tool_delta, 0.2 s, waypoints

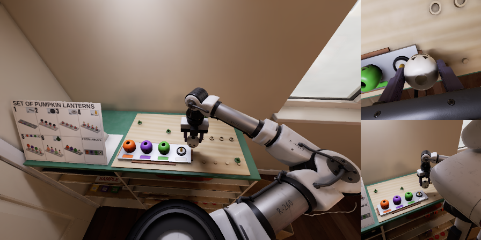R 60 458 358, 1 100 0, 99 -1 -11, 57. Base. Camera 1450, 0 68 73, 100 0 0

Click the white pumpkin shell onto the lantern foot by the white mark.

R489458508501500486490 B500500500
